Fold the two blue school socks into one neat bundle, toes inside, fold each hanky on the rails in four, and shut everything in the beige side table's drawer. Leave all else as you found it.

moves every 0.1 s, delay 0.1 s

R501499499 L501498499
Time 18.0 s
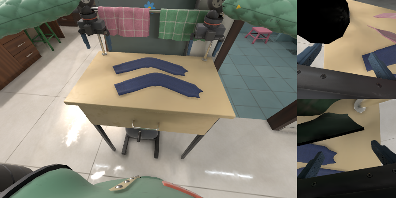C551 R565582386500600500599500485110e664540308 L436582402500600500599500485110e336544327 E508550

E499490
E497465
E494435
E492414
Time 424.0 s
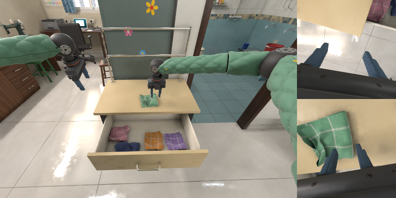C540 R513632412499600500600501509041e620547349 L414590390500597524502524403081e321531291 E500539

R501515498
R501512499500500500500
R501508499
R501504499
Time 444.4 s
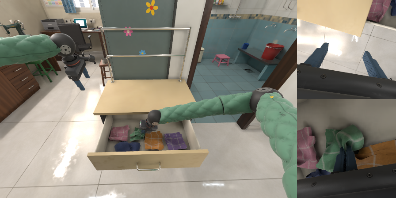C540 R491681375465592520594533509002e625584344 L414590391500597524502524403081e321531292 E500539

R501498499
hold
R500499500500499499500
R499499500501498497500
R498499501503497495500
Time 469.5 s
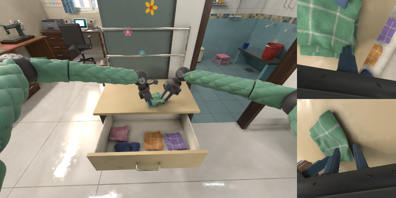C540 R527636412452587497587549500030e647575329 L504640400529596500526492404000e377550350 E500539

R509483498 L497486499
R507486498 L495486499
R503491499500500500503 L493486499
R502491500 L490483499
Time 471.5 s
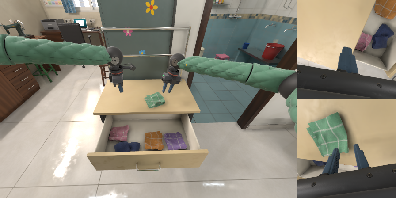C540 R530624415481598496595520523033e639560338 L457605394501599512511512401000e347525325 E500539

R496498502501497495500 L467485495503502501500e481500480
R496499502502497495500 L468485494503503501500e481500479
R495499502502497495500 L467485495503503501500e481500478
R495498502501497496500 L468486495503502501500
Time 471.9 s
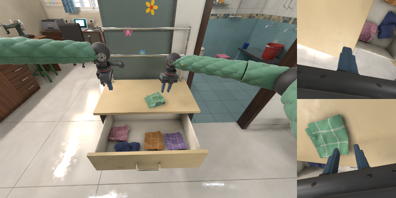C540 R529624417488599497595512528033e635558341 L443599392500599517507517402000e337525313 E500539

R495498502501497496500 L468486495503502501500
R496499502502497496500 L468487495503502501500
R495499502502497495500 L468487496503502501500
R496499502502497496500 L472488496503502501500
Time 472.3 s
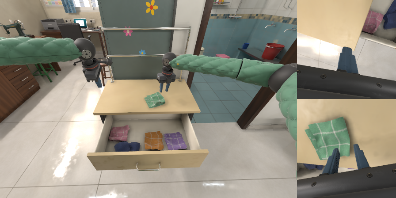C540 R526624418494600499595506532033e631556344 L429594391499598521504521402000e328527302 E500539

R496498502501497497500 L476490496502502501500e490503485
R498499501501498498500 L483492497502501500500
R498499500501499498500 L489494498
R500499500 L495497498
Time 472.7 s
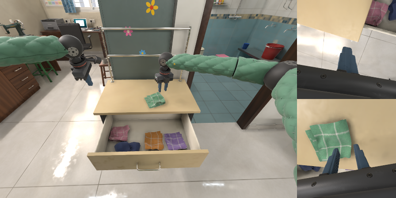C540 R525624419499600500594501535033e628555345 L420591390500597524502524403000e323528295 E500539

L499498499
hold
L501498499
hold
hold
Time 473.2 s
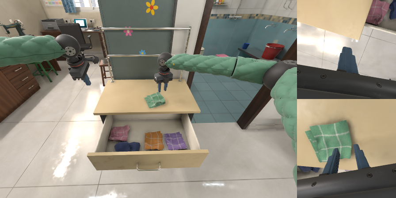C540 R525624419500600500593500536033e628555346 L419591390500597524502524403000e323529294 E500539

L502498499
L503498499
hold
hold
hold
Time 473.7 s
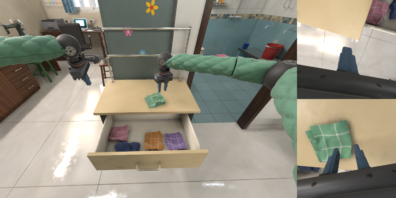C540 R525624419500600500593500536033e628555346 L419591390500597524502524403000e323528295 E500539

R500502496502500501500
R500506493505501503503
R500511492509501504500
R500513492510501505500
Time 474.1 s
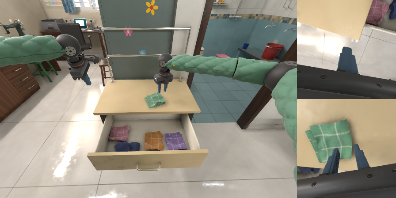C540 R525626418497600505594501535033e632557343 L419591390500597524502524403000e323528294 E500539

R499515494509501504500
R499515497508501504500
R498516500505500502500
R500517501502500501500
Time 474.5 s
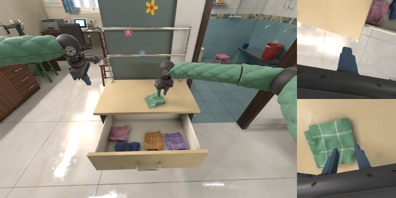C540 R524633416492598518594502534036e635561341 L419591390500597524502524403000e323529295 E500539

R499514502
R500510502
R500505501
hold
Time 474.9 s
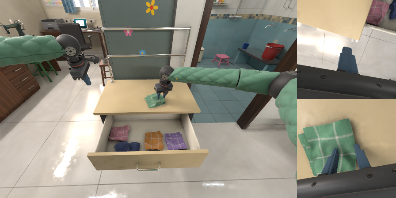C540 R523639417492598518594502534036e634564341 L419591390500597524502524403000e323528295 E500539

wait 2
R501499499
R501500499
hold
R501500499
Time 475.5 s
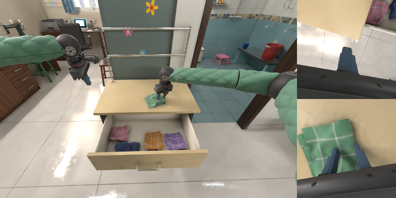C540 R523639417492598518594502534036e634564341 L419591390500597524502524403000e323528295 E500539

R500501500500500500493
hold
R500501499
hold
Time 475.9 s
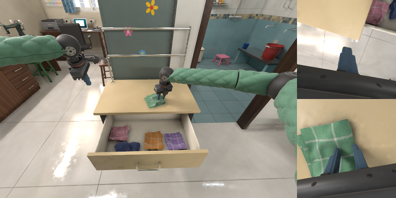C540 R523640418492598518594502534029e634565342 L419591390500597524502524403000e323528295 E500539

R500501499500500500497
hold
hold
R500501499
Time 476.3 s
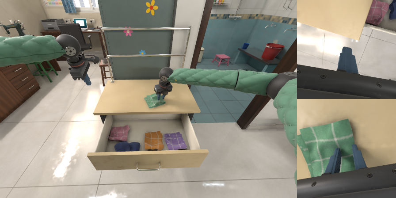C540 R523640418492598518594501534026e634565342 L419591390500597524502524403000e323529295 E500539

R499500499500500500495
hold
R499501498
hold
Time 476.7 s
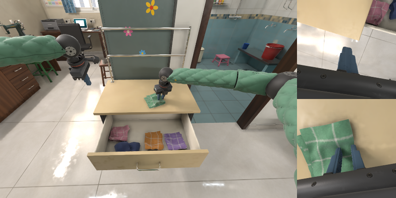C540 R522640418492598518594501534022e633565342 L419591390500597524502524403000e323528295 E500539

R500500498500500501495
hold
R499501499500500500495
hold
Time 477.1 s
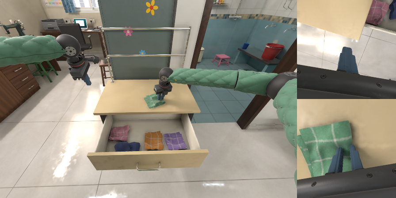C540 R522640418492598518594502534013e633565342 L419591390500597524502524403000e323528295 E500539

R499500498
hold
R500501498500500501496
hold
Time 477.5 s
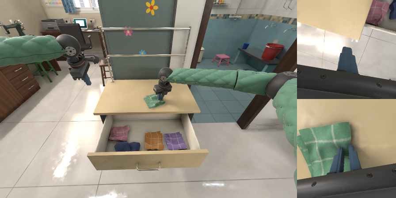C540 R522640418492598518594502534008e633565342 L419591390500597524502524403000e323528295 E500539

hold
R499500499
R499500499500500500497
R499501498
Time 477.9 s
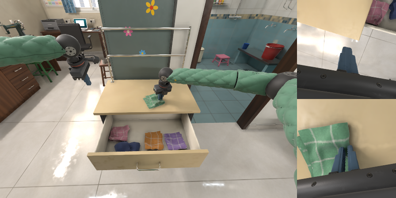C540 R522640418492598518594502534002e633565342 L419591390500597524502524403000e323528295 E500539

hold
R499500498
hold
hold
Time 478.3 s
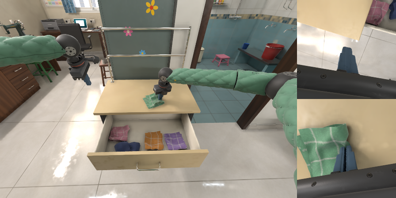C540 R521640417492598518594502534002e633565342 L419591390500597524502524403000e323528295 E500539

R500501499
hold
hold
hold
R500500499
hold
hold
hold
hold
R501501499
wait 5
R500500498
hold
R500501499
hold
R501500499
hold
hold
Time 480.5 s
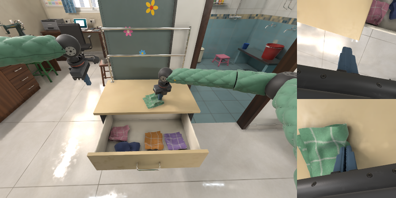C540 R521640417492598518594502534002e633565342 L419591390500597524502524403000e323528295 E500539

R500501499
hold
hold
R501500499
hold
hold
R500501499
hold
hold
R501500499
hold
hold
R500501499
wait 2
R501500499
hold
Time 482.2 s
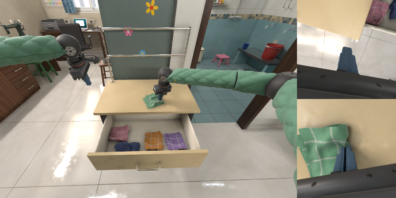C540 R521640417492598518594502534002e633565342 L419591390500597524502524403000e323528295 E500539

hold
R500501499
hold
R501500499
hold
hold
R500501499
hold
R501500499
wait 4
R499497498
R498493498501500499500
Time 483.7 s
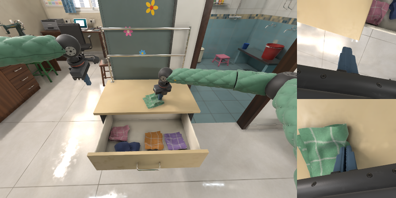C540 R521640417492598518594502534002e633565342 L419591390500597524502524403000e323528295 E500539

R496486498
R495481497 L501498498
R494476496500500499500
R493476495500501499500
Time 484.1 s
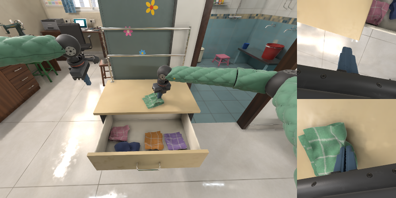C540 R519634416493598519594501534001e632561343 L419591390500597524502524403000e323528294 E500539

R491475496500503499500
R491475496500504500500
R490475495500505500500
R490476494500505500500
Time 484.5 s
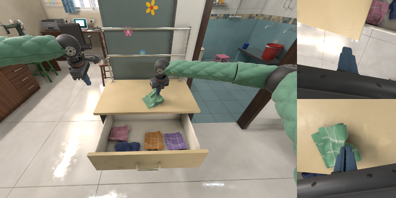C540 R515624415494598519595500530001e629557345 L419591390500597524502524403000e323528295 E500539

R489477494500505501500
R489479493500505502500
R489480490499506503500
R488482487499506503500
